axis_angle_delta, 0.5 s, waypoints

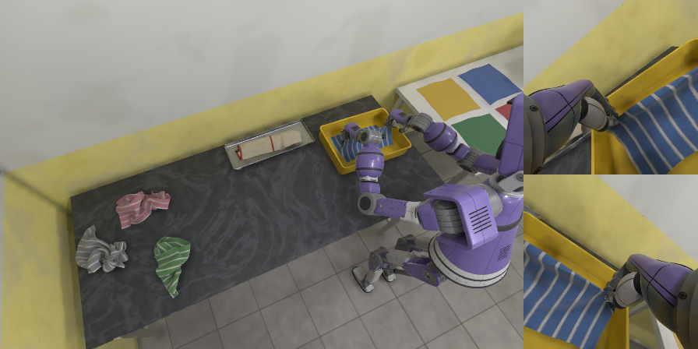R 594 -104 127, 18 -1 -98, 98 -6 18, 0, tips 15 43 123, 22 52 126, 4 51 125, -13 47 121. L 608 127 128, 18 -1 -98, -98 6 -18, 0, tips 17 -42 124, 23 -54 127, 7 -51 126, -13 -47 122. Base. Camera -30 881 1308, 45 -19 -87, -39 -92 0

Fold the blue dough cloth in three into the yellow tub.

right position: 4.1 -0.6 -5.0; rotation: 0.05 0.94 0.33 2.6; thumb: 0.5 3.0 -1.7; index: -0.4 -2.6 -1.3; middle: 0.1 -1.0 -0.5; ring: 0.0 0.0 0.0
left position: 4.1 -0.6 -4.0; rotation: 0.09 0.99 0.13 2.3; thumb: 0.4 -3.5 -2.1; index: -0.4 2.6 -1.3; middle: -0.2 1.2 -0.6; ring: 0.0 0.0 0.0
base: 0.0 0.0 0.0
